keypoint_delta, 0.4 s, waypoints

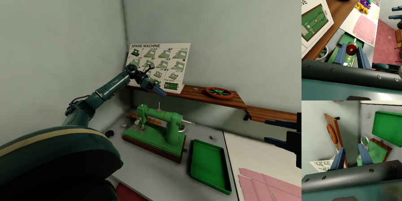R 334 203 206, 16 50 85, -8 86 -50, 37. L 69 214 491, 83 49 -28, -21 -18 -96, 29. Base. Head 44 27. Camera 1358, 0 46 89, 100 0 0

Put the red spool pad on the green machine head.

R500500500 L515473479471560540456552527 B500500500 E500500
